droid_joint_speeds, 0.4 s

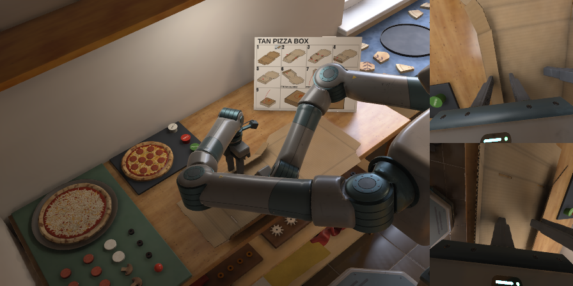R joints 83 -17 -113 95 -122 83 32, 478 208 15, 44 -1 -90, 90 -3 44, 0. L joints 77 37 -92 95 -101 82 -33, 619 203 32, -1 0 -100, -100 3 1, 45. Torso joints 715. Base. Camera -256 834 1279, 59 -38 -71, -61 -79 -9

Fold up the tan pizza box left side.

[0.12, 0.03, 0.11, 0.12, 0.10, 0.09, 0.01, 1.00, 0.00, 0.00, 0.00, 0.00, 0.00, 0.00, 0.00, 0.65, 0.001, 0.000, 0.000, 0.000]
